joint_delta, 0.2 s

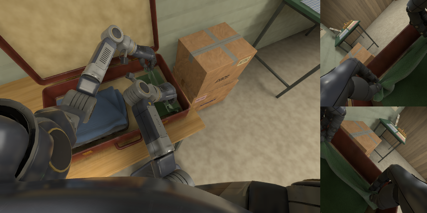R joints -86 39 53 73 -72 -86 73, 437 61 901, 7 -7 -100, 77 -63 10, 3, tips 8 37 124, 18 52 126, 4 58 125, -13 50 122, -27 50 110. L joints 28 47 -38 55 66 -77 -68, 595 170 905, 4 -10 -99, -38 92 -10, 0, tips 21 -41 124, 21 -57 127, 5 -50 124, -13 -47 122, -27 -49 109. Torso joints 656. Base. Head 11 63. Camera 96 14 1497, 44 9 -89, 20 -98 0

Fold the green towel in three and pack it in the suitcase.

R490496492474488500537497t511531486i502483493m501491496r501495497l500500500 L519483508499510496470500t497474487i498525490m500505497r500499500l500499500 B500500500 E499500
